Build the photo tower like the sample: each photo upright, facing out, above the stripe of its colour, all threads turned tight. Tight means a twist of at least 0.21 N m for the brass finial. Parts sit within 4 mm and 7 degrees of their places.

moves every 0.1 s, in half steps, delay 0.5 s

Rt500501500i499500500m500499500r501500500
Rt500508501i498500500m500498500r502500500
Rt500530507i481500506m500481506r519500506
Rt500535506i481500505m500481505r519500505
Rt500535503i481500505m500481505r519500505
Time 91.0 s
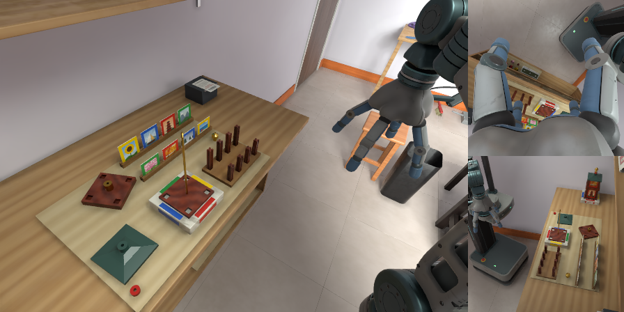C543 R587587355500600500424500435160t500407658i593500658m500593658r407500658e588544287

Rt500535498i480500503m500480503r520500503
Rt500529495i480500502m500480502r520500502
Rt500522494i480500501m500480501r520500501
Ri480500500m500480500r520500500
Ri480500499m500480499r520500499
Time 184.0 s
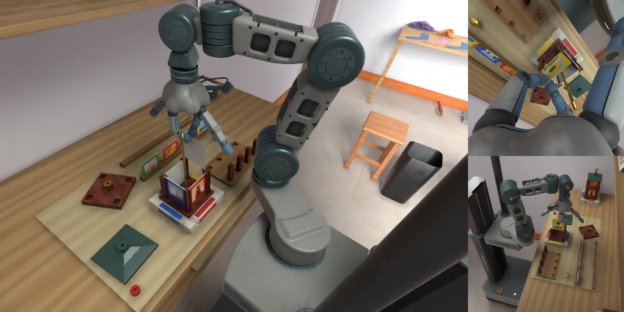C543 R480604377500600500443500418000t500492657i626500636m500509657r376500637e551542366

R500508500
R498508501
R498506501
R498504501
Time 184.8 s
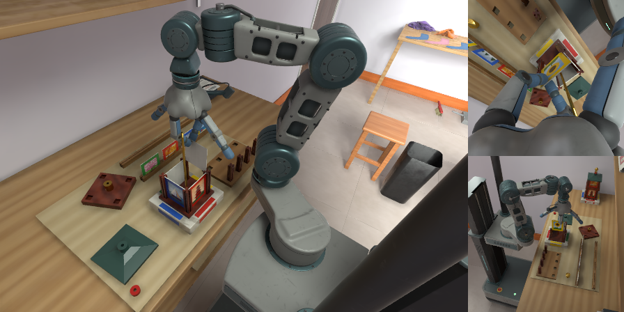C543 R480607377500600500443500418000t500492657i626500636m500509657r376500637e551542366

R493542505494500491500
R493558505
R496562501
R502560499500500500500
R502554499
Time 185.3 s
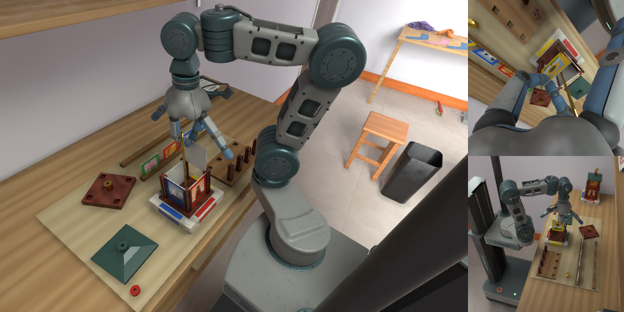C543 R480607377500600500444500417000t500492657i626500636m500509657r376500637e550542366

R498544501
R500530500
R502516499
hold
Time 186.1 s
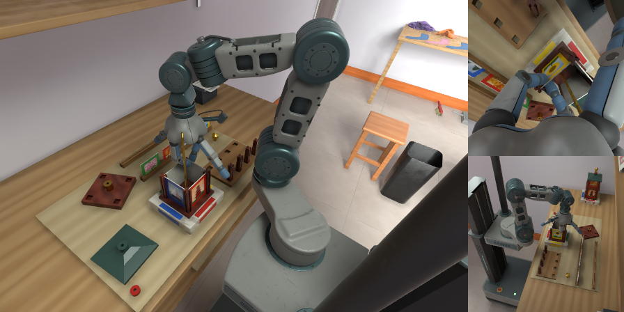C543 R479628378504600497443500418000t500492657i626500636m500509657r376500637e544541367

Rt500493499m500505500
Rt500493499m500505500
Rt500493499m500505500
Rt500493499m500505500
Rt500490500m500505500
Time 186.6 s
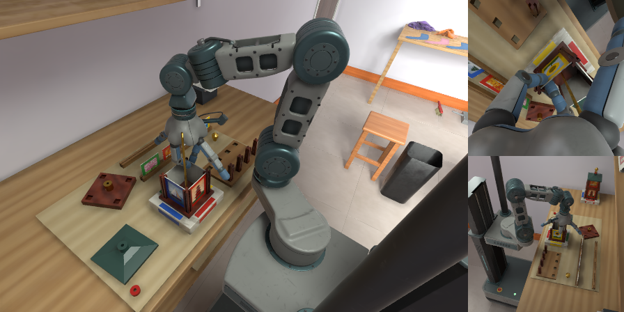C543 R479628378504600497443500418001t500490657i626500636m500510657r376500637e544541367

Rt500489501m500505500
Rt500487502m500505500
Rt500486502m500505500
Rt500486501m500505499
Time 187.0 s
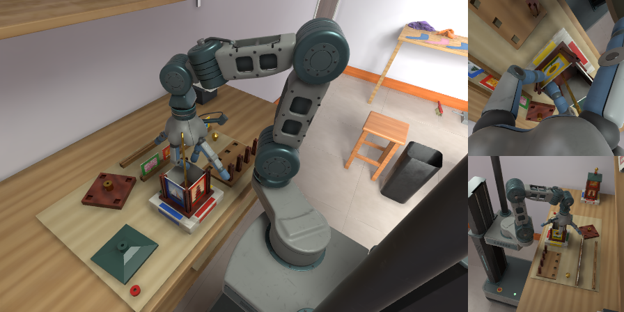C543 R479628378504600497443500418018t500480655i626500636m500517657r376500637e544541367

Rm500505500
Rt500494500m500506500
R500490500t500498500m500507501
R500474500m500507501
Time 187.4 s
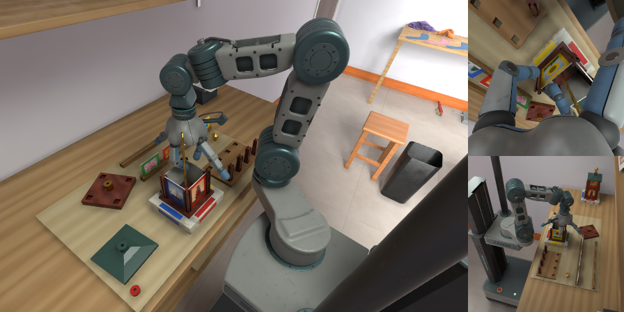C543 R479628378504600497443500418035t500467657i626500636m500522657r376500637e544541367

R496462501m500508501
R487460505500496500500m500508501
R470464512501488504500m500508501
R446468521503480507500m500508500
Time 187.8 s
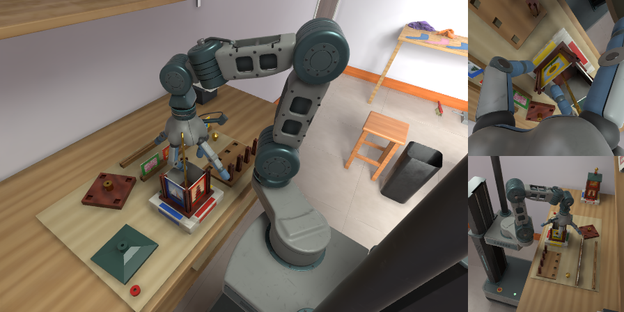C543 R479628378504600497443500418053t500455657i626500636m500528657r376500637e544541367

R426474525503474507500m500508500
R411484525501468504500m500508500
R402496517501466504500m500508500
R400508509499466509500m500508500
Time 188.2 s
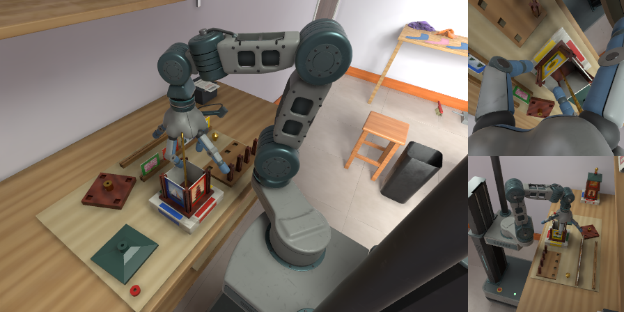C543 R477620378504600498445500416062t500455657i626500636m500536658r376500637e544541367

R404522501495470515500m500508500
R408536496493476520500m500508499
R412548490490484523500m500507499
R415558486488492524500
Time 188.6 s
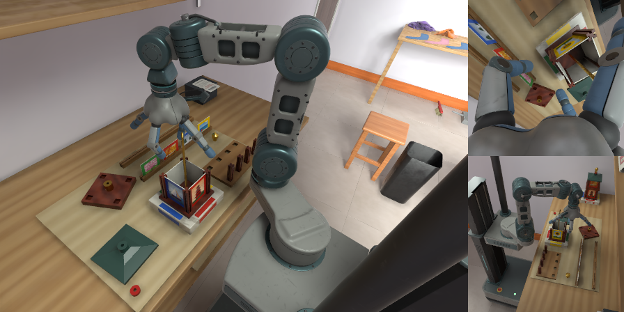C543 R461616383500600499463499407071t500455657i626500636m500545658r376500637e528541369

R424564487487498522500
R433568488488498520500
R444564490491498516500
R457556494496500512500
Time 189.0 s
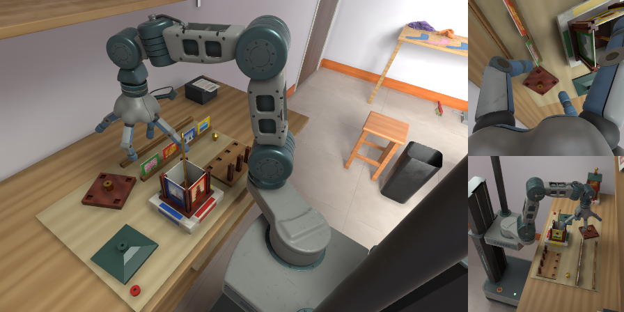C543 R441621383491599495483493402080t500455657i626500636m500554658r376500637e514544372

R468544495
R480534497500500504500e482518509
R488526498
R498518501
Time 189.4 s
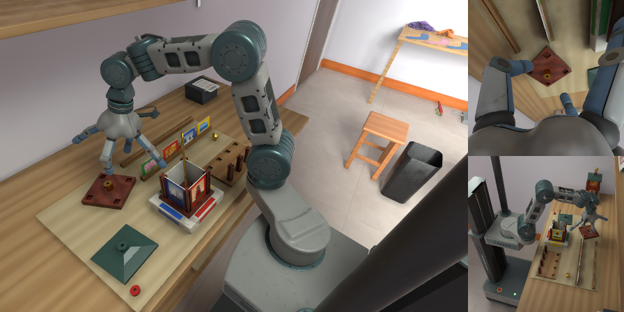C543 R424636381477596485489482402084t500455657i626500636m500558657r376500637e504548376

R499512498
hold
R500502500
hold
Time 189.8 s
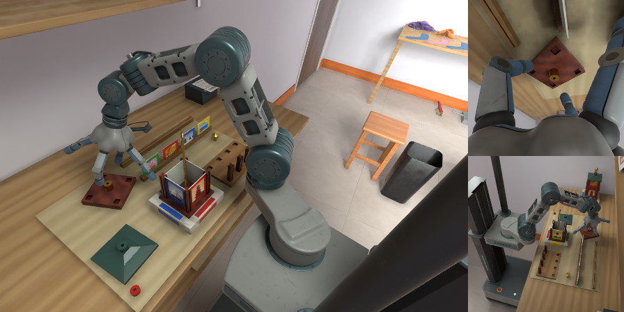C543 R419644380474595485489482402084t500455657i626500636m500558657r376500637e499552377

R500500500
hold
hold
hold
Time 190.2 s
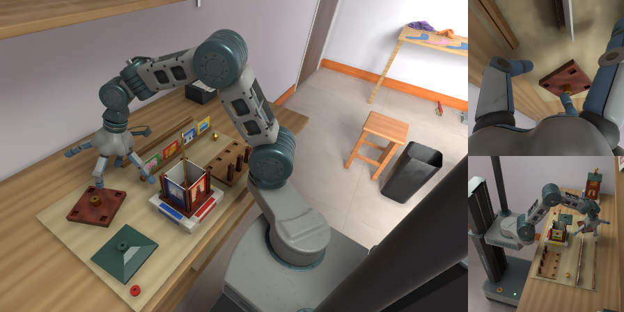C543 R418646380473595485489481402084t500455657i626500636m500558657r376500637e499552377

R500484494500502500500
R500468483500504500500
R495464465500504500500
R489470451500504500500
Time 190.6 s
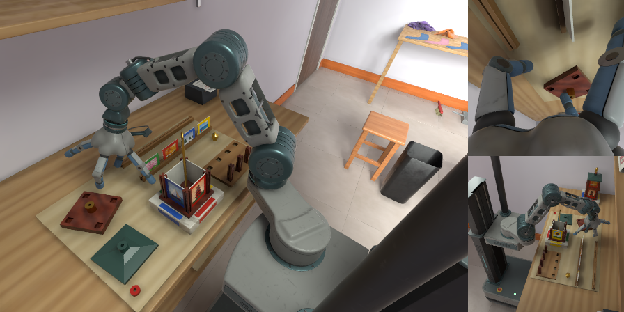C543 R418646380473595485489481402084t500455657i626500636m500558657r376500637e499552378

R486490443
R485508441
R489526455
R491532471
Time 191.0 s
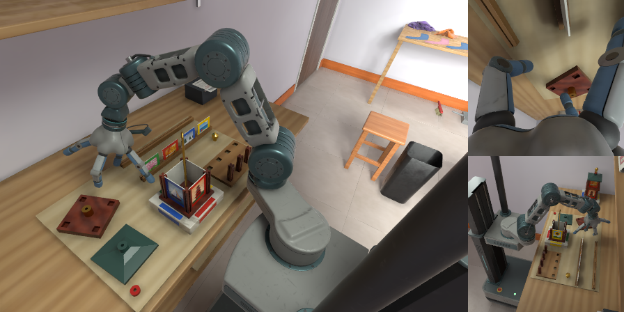C543 R418641378473595485487481403084t500455657i626500636m500558657r376500637e501550375

R496526489
R499516496498500501500
R502510499
hold
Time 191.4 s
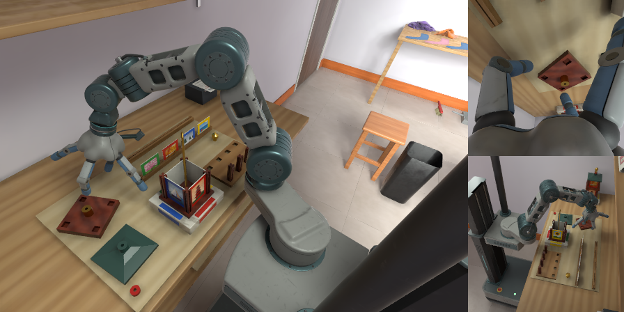C543 R415641365473595486486482403084t500455657i626500636m500558657r376500637e498550370

hold
hold
hold
R499488496
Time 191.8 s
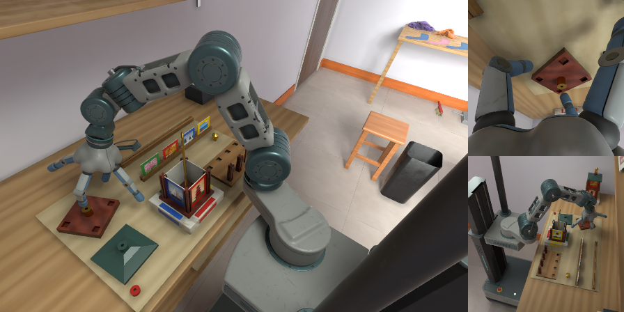C543 R414645364473595485486481403084t500455657i626500636m500558657r376500637e496551370

R496476489
R494478479500498500500
R492490473
R492504475500498500500
R495516483500498500500
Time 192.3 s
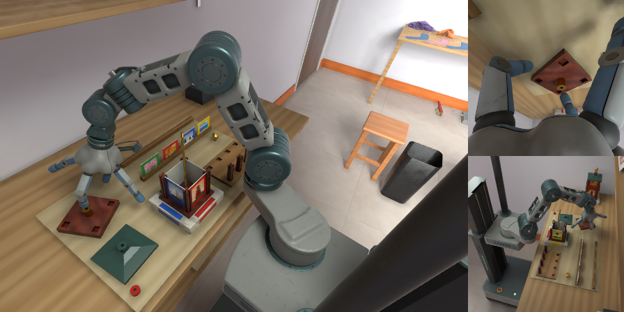C543 R415645364473595485486481403084t500455657i626500636m500558657r376500637e496551370

R497518493
R499514498
R500508500
R500504500
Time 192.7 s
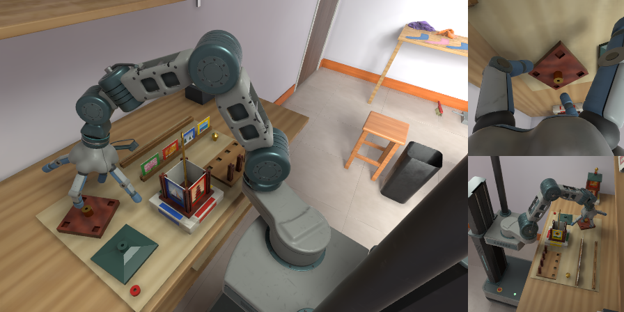C543 R413642359473595485487481403084t500455657i626500636m500558657r376500637e496550368

hold
hold
hold
hold
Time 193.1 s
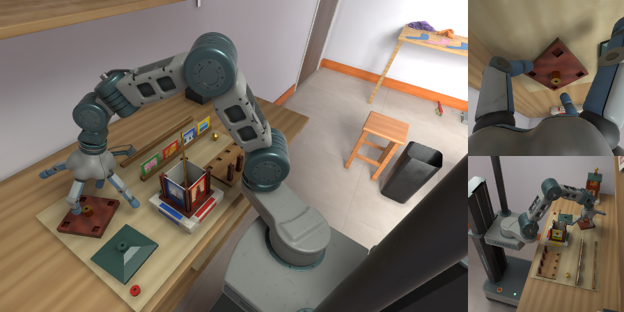C543 R413645358473595485488481403084t500455657i626500636m500558657r376500637e494551367

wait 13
R500522500
R500542500
R502546499
R500534500
R500520500
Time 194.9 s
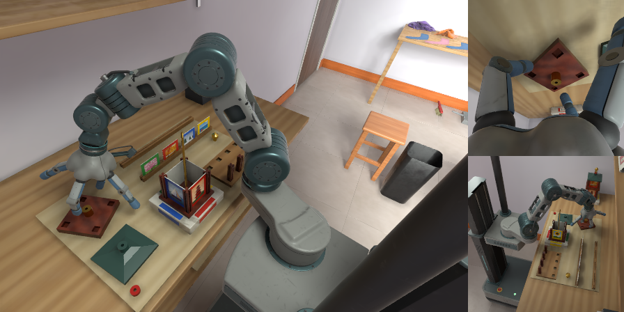C543 R413646358473595485488481403084t500455657i626500636m500558657r376500637e494551367

hold
R502500499
Rt500499501
Rt500498501
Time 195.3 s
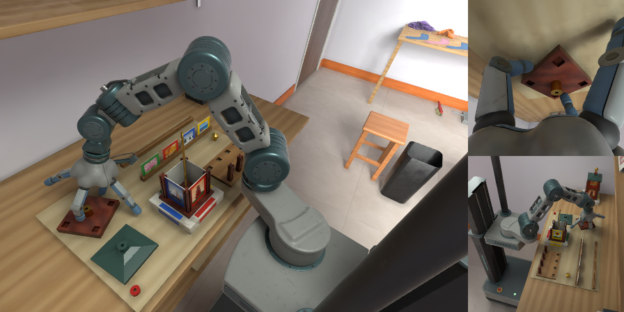C543 R413654358473595485488481403084t500455657i626500636m500558657r376500637e491553367

Rt500508500m500490500
Rt500513500
Rt500513499m500490500
Rm500491500
Rt500503499m500490500
Rt500502498m500489499
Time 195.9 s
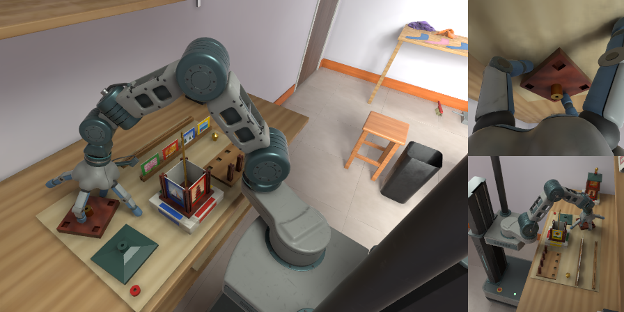C543 R413654358473595485488481403084t500455658i626500636m500558657r376500637e491554367

Rt500501497m500488498
Rt500501497m500488498
Rm500488498
Rt500504499m500488498
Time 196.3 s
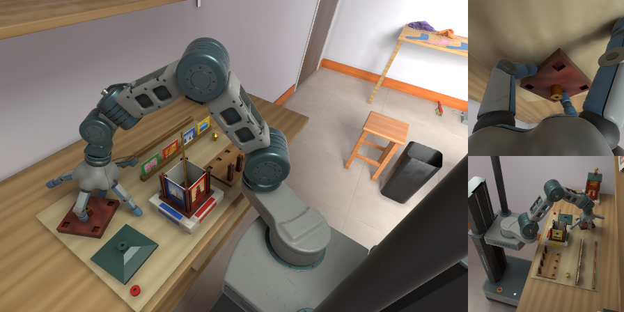C543 R413655357473595485488481403068t500464658i626500636m500550658r376500637e491554367

hold
hold
R500486500
R502474499
R510464503
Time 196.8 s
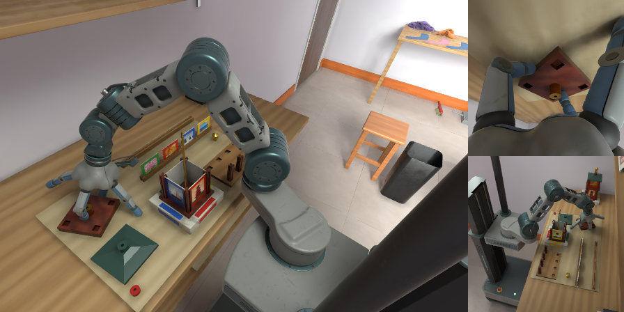C543 R413655357473595484488481403067t500460656i626500636m500546658r376500637e491554367

R524460506500504500500
R543444511500516500500
R561428512500526500500
R570414513500534500500
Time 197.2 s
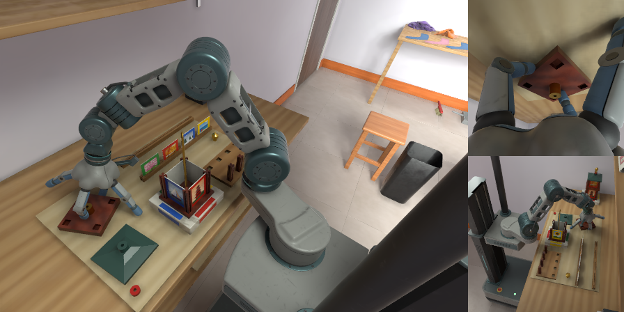C543 R413652358473595485488481403067t500460657i626500636m500546658r376500637e492553367

R572408514499538498500
R571404515499534498500
R567402517499528498500
R560400517499518498500
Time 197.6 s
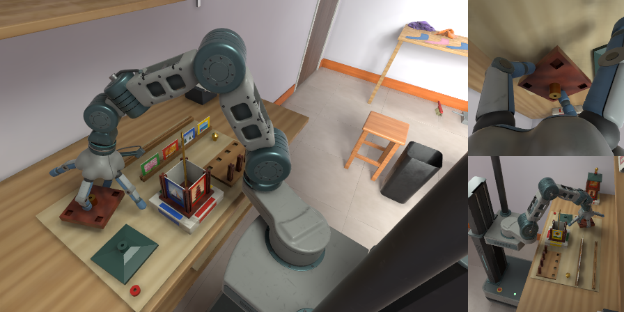C543 R421641359471595488478481404067t500460657i626500636m500546658r376500637e504547367

R557398518499512498500
R556396517499510498500
R558396516499512498500
R558402516500512500500
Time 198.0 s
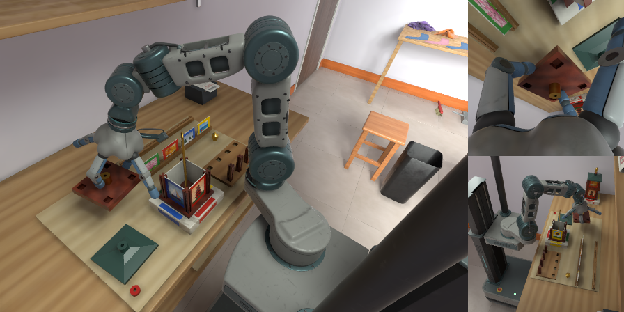C543 R436621363469595495456481413067t500460657i626500636m500546658r376500637e526541366

R562410516502512499500
R571426517501512497500
R579444514499510498500
R585464514499510498500
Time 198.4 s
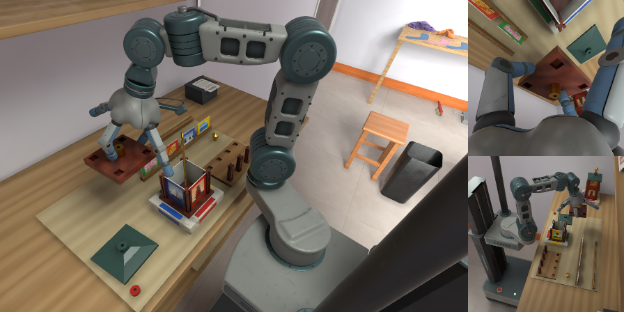C543 R448600366469595497448480417067t500460657i626500636m500546658r376500637e540541366

R588480510500510500500
R578494506500508500500
R566502504499506498500
R549504504499504498500
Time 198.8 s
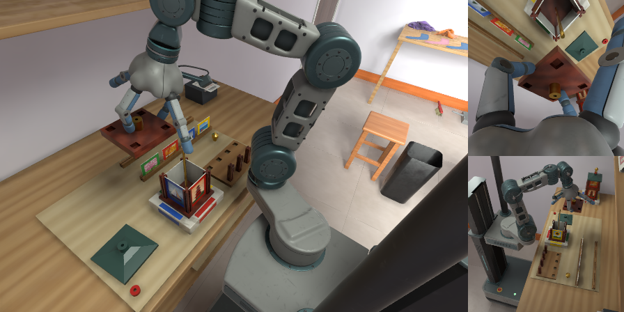C543 R465583370469595501440481422067t500460657i626500636m500546658r376500637e552543366

R531504503499504498500
R514508499
R504510500
R500508500
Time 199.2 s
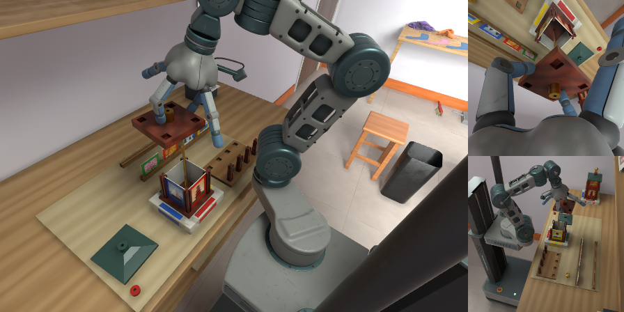C543 R479582371469595502436481425067t500460657i626500636m500546658r376500637e566546366

hold
hold
hold
hold
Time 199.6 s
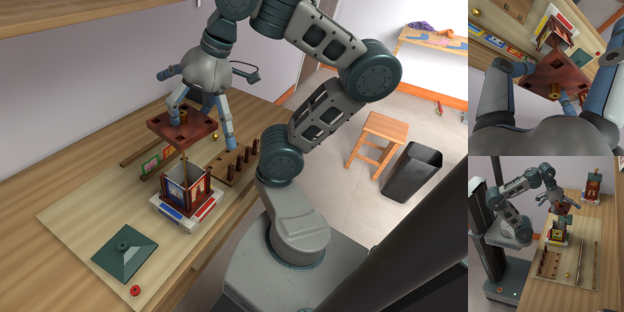C543 R483584372469595503435481426067t500460657i626500636m500546658r376500637e570548365

R499500496
R497502493
R497502493
R499500496498500501500
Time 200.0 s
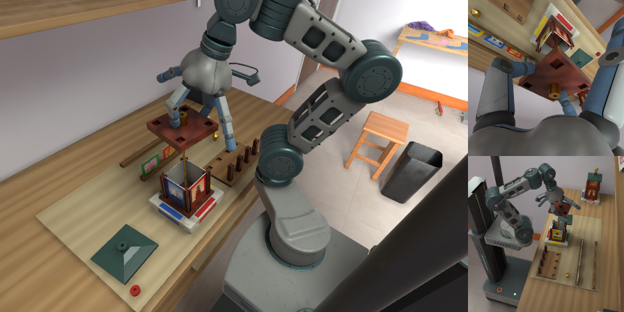C543 R483584372470595503435481426067t500460657i626500636m500546658r376500637e570548365

R499502498
R502506499
R499508498
R499508498
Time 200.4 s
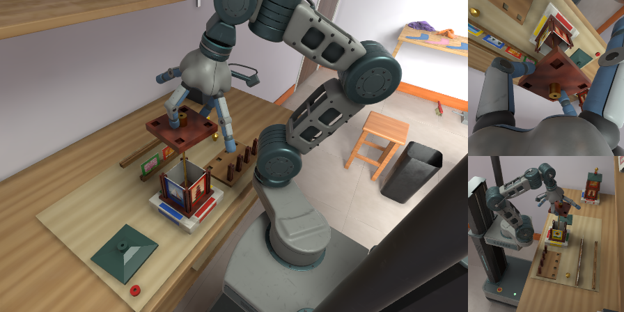C543 R483585371470595503435481426067t500460657i626500636m500546658r376500637e569549364

R500508500
R500508500
R500506500
hold
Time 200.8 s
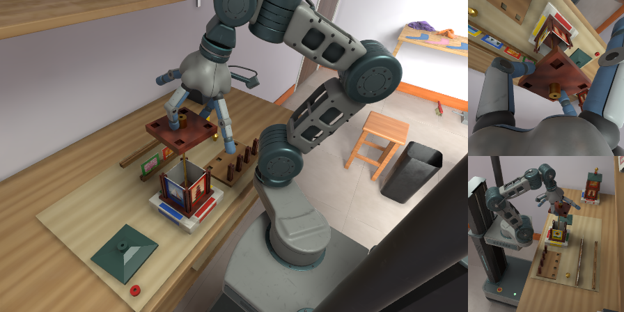C543 R482586370469595502435480426067t500460657i626500636m500546658r376500637e570548365

hold
R500524500
R500550500
R499568498500498500500
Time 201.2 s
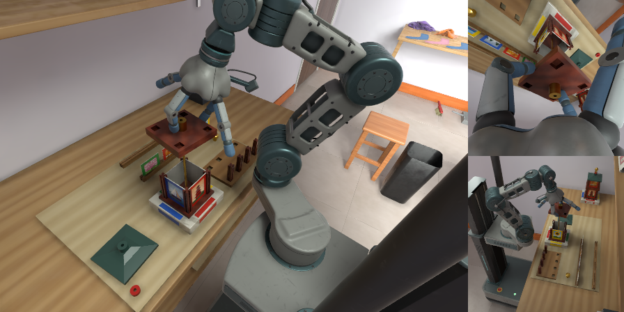C543 R483588370469595502435480426067t500460657i626500636m500546658r376500637e570549364

R500574500500496500500
R499576503500490500500
R499574503500484500500
R499568503500486500500
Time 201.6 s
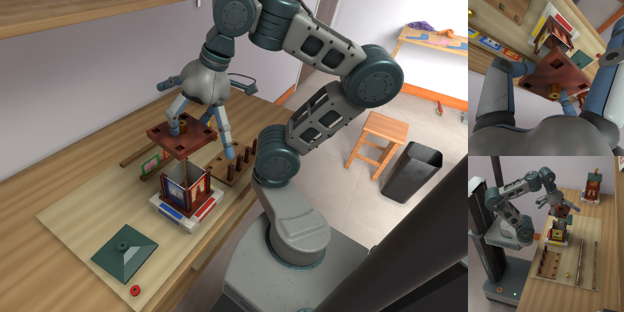C543 R482594370469595502435480426067t500460657i626500636m500546658r376500637e571551362

R499558503500488500500
R499542503
R501526502
R500512500501498502500
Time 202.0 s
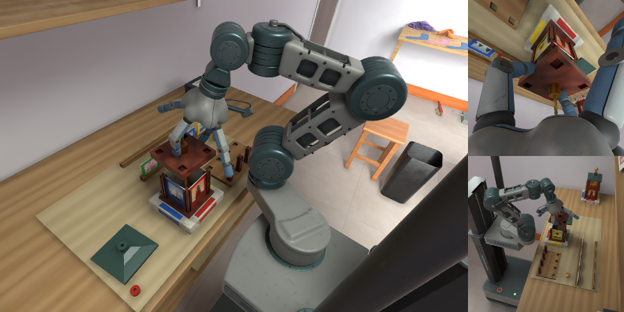C543 R482609371469595500440481422067t500460657i626500636m500546658r376500637e572553358

hold
R500498500500500500500
hold
hold
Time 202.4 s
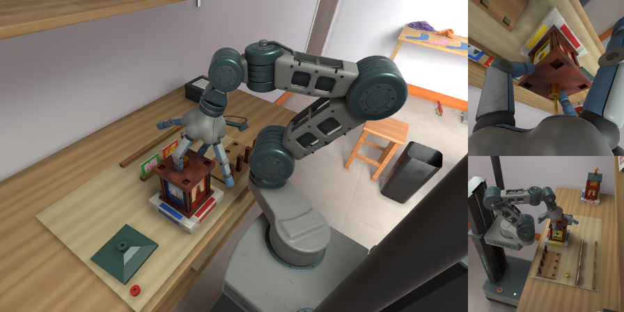C543 R482619371470595498445481419067t500460657i626500636m500546658r376500637e572553357

R500500500
R500504500501500502500
R500508500501500504500
R501508497
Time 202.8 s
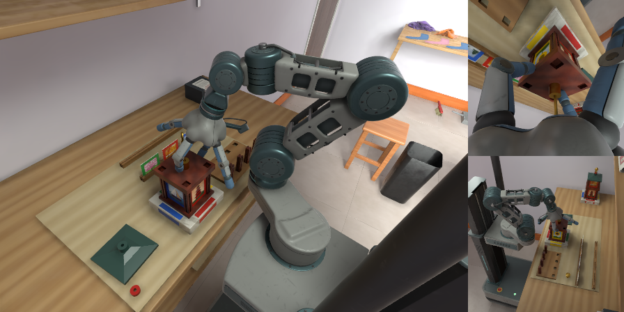C543 R482619371469595498445481418067t500460657i626500636m500546658r376500637e572553357

R501508497
R500508500
R500506500
hold
